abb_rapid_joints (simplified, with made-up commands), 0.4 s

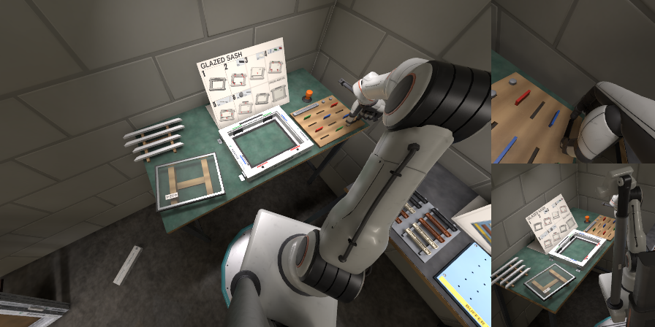R joints 6 33 94 -58 32 68, 754 -135 36, 3 -1 -100, 75 -67 3, 28, tips 21 32 176, 22 100 178, 9 62 94, -14 58 84, -30 58 76. Torso joints 470. Base. Camera 4 177 698, 46 15 -87, 32 -95 0
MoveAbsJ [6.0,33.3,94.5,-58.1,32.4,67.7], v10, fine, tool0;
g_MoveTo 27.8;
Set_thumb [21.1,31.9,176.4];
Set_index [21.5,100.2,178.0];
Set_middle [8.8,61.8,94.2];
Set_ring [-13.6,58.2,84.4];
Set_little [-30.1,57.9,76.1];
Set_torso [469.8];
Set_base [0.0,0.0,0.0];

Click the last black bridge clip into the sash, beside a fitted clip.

MoveAbsJ [5.8,30.4,94.0,-54.2,34.9,61.5], v100, fine, tool0;
g_MoveTo 13.0;
Set_thumb [22.0,44.0,174.5];
Set_index [22.5,88.3,176.1];
Set_middle [8.9,64.1,89.6];
Set_ring [-14.2,60.6,80.0];
Set_little [-30.4,59.6,72.1];
Set_base [0.1,0.1,0.0];
